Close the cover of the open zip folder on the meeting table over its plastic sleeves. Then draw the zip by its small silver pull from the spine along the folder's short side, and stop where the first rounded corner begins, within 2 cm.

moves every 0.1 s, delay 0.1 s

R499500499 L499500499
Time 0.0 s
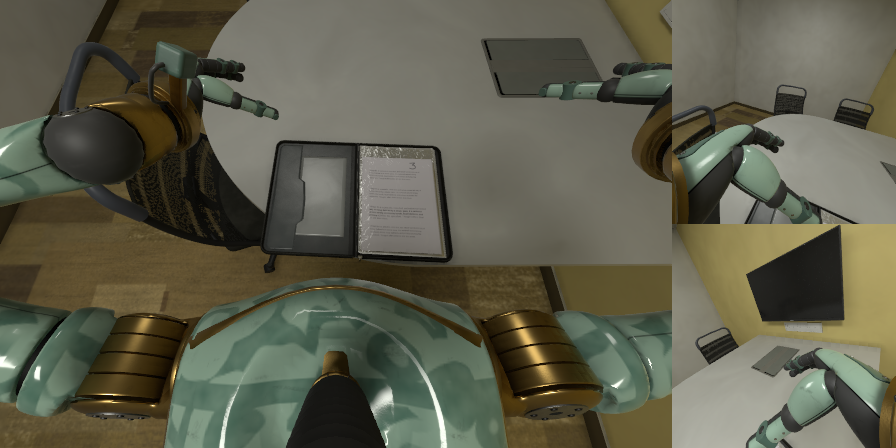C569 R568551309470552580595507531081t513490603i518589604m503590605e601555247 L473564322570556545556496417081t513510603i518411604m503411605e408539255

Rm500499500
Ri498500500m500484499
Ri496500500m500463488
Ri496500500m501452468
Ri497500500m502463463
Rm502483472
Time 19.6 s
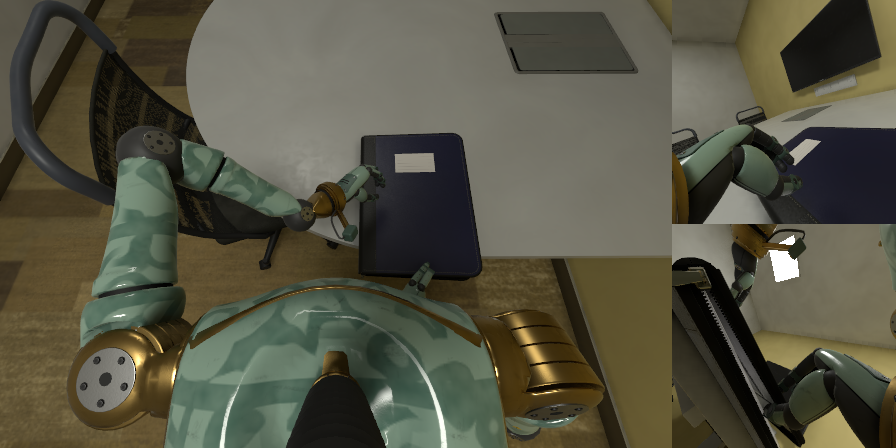C569 R547635276557531576506406534008t513520604i514544606m506537562e568619218 L523625316563577512466541415015t513474605i518447606m504447605e445569297

R500499512t502519495i503487493 L499515500
R500500512m500500497 L499512500
R500500512t502518495i503486494m500500497 L499508500
R500500509t501517495 L499504499
R499500506i503485494m500500497 L500501499
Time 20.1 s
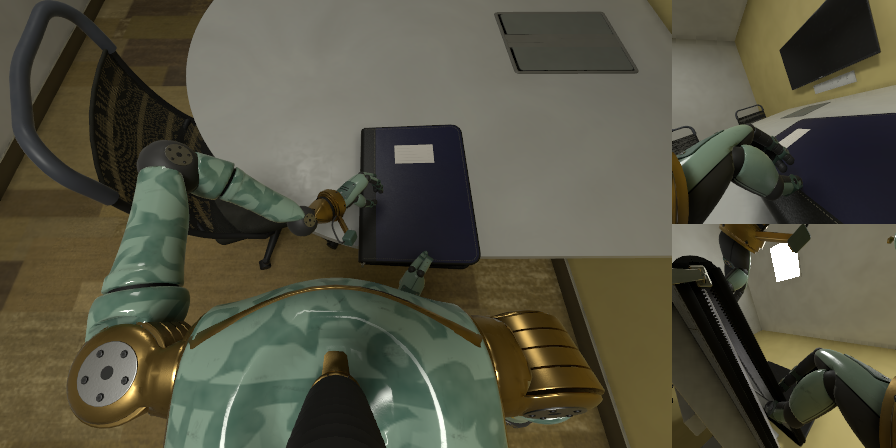C569 R548635283557531576506406534004t513523604i514544605m506537558e568620221 L523631317563577512466541415015t513474605i518447606m504447605e446573297

R499500502
hold
Rm500500498
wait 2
Ri503485493m500501498
R498499499 L499500498
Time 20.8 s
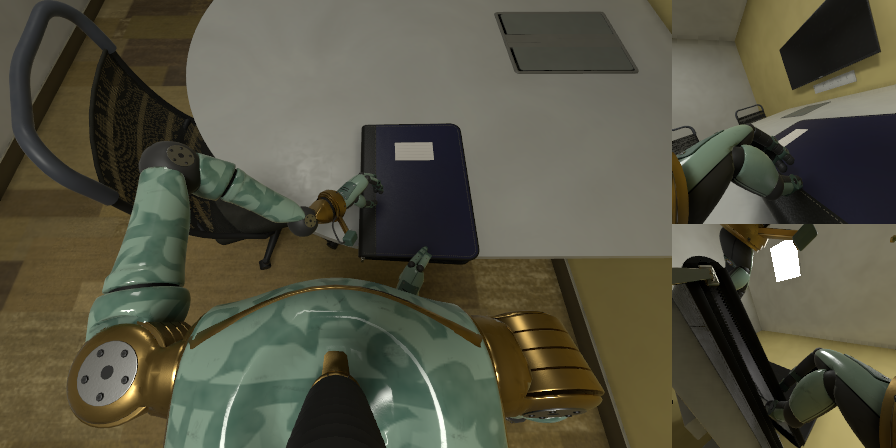C569 R548635284557531576506406534004t513524604i514544605m506537554e568620222 L523631317563577512466541415015t513474605i518447606m504447605e446574297

L498499498
hold
R499500499 L499500499
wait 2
Rt500508498i501492497 L499502499
R499499499t499500500i500499500 L499505499
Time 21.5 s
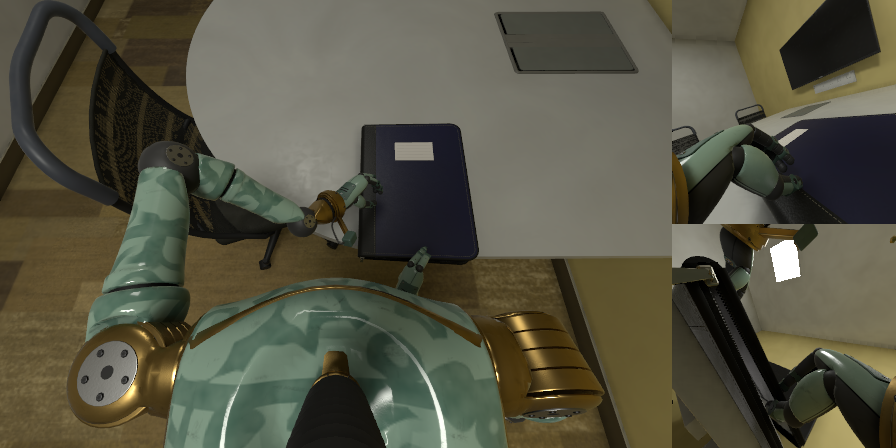C569 R548635284557531576506406534005t513524604i514544605m506538553e568621222 L523632316563577512466541415015t513474605i518447606m504447605e446574296

Rt500499500i500501500 L500507499
R499499500t500498500i500503500 L500508499
R500498500t501498500i500504500 L499507499
Rt500494500i499513500m500500502 L499506499
R499498500t500494499i499514500m500499505 L500505500t498503501
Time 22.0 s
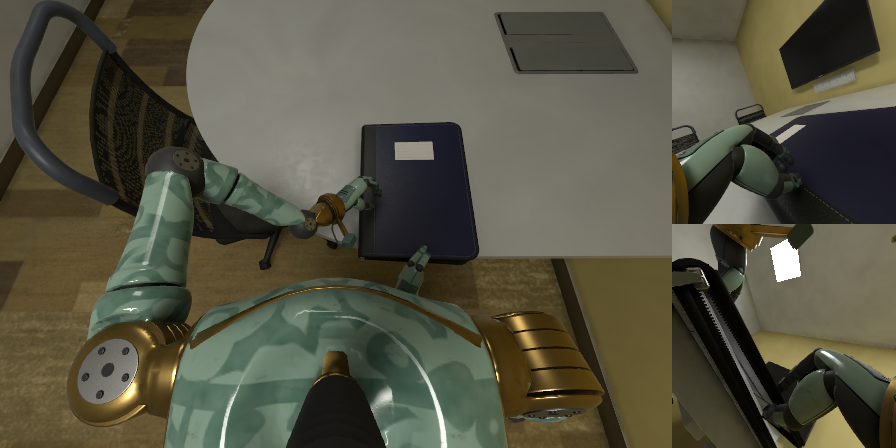C569 R548634285557531576506406534012t513518605i514546605m506538553e568621222 L523635316563577512466541416012t514472604i518447606m504447605e446576297

Rt499495499m500499504 Lt497505501
Rm500499506 Lt496506501
R499499498t500499500m500500505 Lt496507501
R499499495i500501500 Lt495508501
R499500492m500500503 Lt495509501
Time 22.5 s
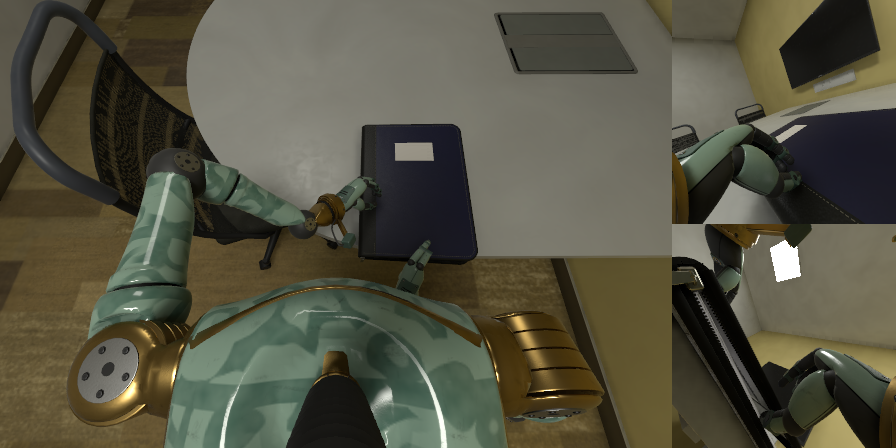C569 R548634285557531576506406534025t513511604i513560605m506537560e568620222 L523635317563577512466541415011t515471603i518447606m504447605e446577297

R499500491t499501500 L500503499t494509502
R499500490 Lt493509502
R499501489t497501500 Lt492509502
R499501488t496501500 L500504500
R500501487t496500500 L500505500t490510501
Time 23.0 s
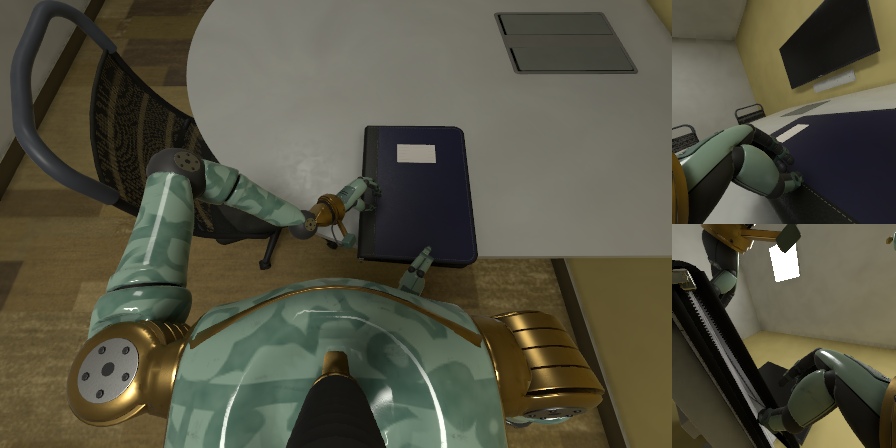C569 R547634281557531576506406534023t515513604i513561605m506537562e568620220 L523635317563576512466541415013t516472604i518447606m504447605e447577297

R499500487t497501500e499496490 L500505500
R499500489t500502500 Lt491510501e498506499
R500500491t501504500 L499505500
Rt502505500 Lt491510501
Rt501504500 Lt490511501
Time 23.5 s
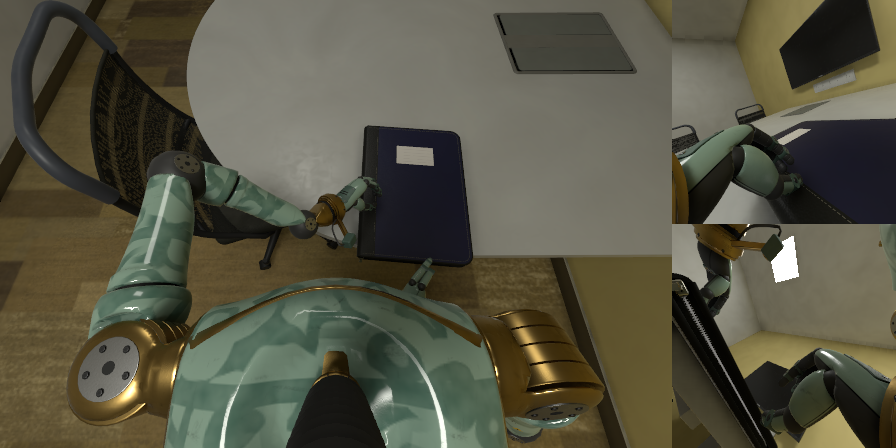C568 R547634276557531576506406534022t512514604i513561605m506537562e568618217 L523635317563576512466541415013t514473604i518447606m504447605e446578297

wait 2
Lt489512501
hold
R499501501
R499501502 Lt488513501
Lt488513500
hold
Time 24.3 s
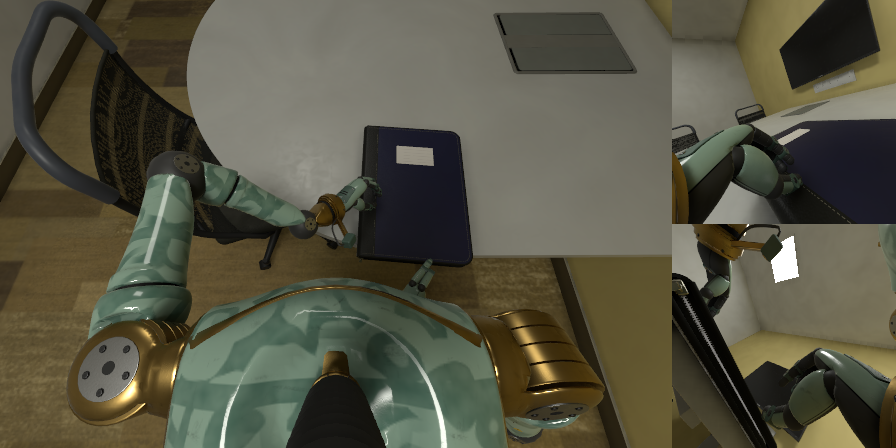C568 R547634276557531576506406534018t513518604i513561605m506537562e568618217 L523635317564576512466541415013t514473604i518447606m504447605e446578297

hold
R495502500500498501500t500493500i500507500 Lt488514501
R491503499501494501500 Lt488514501
R486505499503490501500
R482507498503486502500i500503500 L499505501
R479508498503485502500
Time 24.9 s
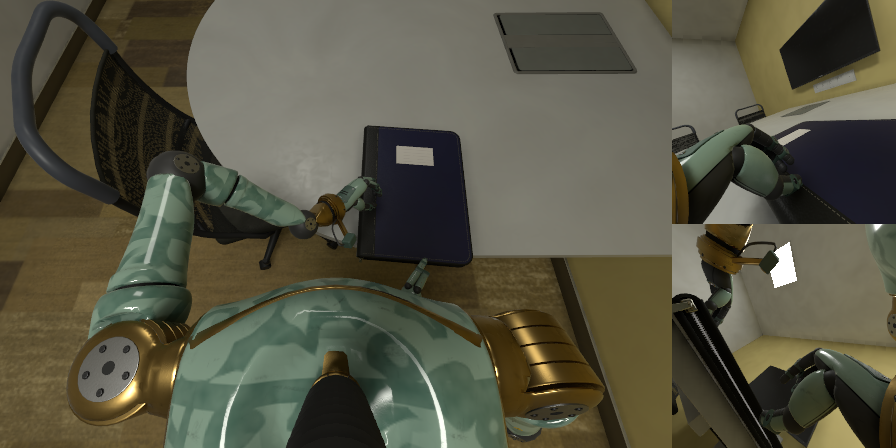C568 R543635275550530581504405532027t513512605i513567605m506537562e568619218 L523635317564576512466542415014t513473604i518447606m504447605e446578297

R479509498504484502500 Lt488514500
R479508498504484502500 L498505500t488514500
R479508498503484502500
R479508499503484503500 Lt488514500
R479508499503484503500
